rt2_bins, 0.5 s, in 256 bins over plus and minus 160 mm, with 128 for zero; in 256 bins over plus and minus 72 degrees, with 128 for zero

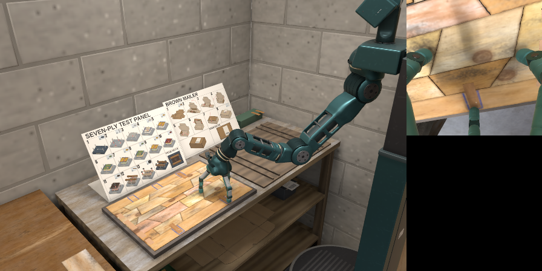R 385 470 38, 2 0 -100, -69 -72 -1, 128, tips 0 -72 152, 63 36 152, -62 36 152. Base. Camera -466 1303 867, 67 -60 -44, -68 -74 -3

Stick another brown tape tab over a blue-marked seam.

0 126 129 141 128 128 128 58 128 132 128 124 126 128 120 133 128 128 128 128
